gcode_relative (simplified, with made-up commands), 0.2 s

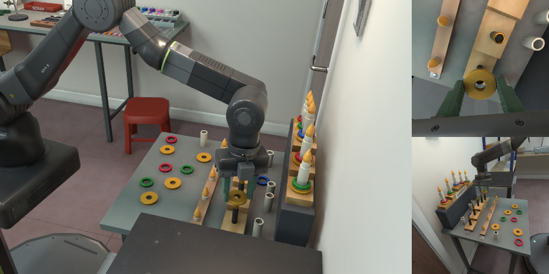R 83 -663 108, 0 0 -100, 54 -84 0, 47. Base. Camera -545 -816 680, 78 30 -54, 38 -93 4

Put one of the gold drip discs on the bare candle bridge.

G91 G1 X-2.0 Y0.2 Z-9.7 A0.0 B0.0 C0.0 S42.9
